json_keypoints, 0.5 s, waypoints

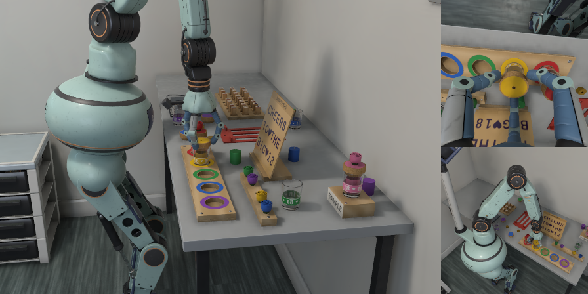R 203 -277 86, 0 0 -100, 43 90 0, 54, tips 0 -34 146, 29 16 146, -33 18 147. Base. Camera 41 -1601 594, 15 92 -37, 99 -16 1
{"arm": {"points": [202.6, -277.2, 206.3, 187.4, -310.4, 86.1, 218.8, -243.5, 86.4], "thumb": [0.0, -34.3, 146.0], "index": [29.5, 15.5, 146.0], "middle": [-32.6, 18.2, 146.9]}, "base": [0.0, 0.0, 0.000]}

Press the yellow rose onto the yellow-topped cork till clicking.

{"arm": {"points": [202.5, -276.9, 220.3, 186.6, -310.8, 100.2, 219.6, -243.0, 100.4], "thumb": [0.0, -31.5, 146.7], "index": [26.6, 15.7, 146.6], "middle": [-27.6, 16.3, 146.9]}, "base": [-0.5, -0.3, 0.000]}
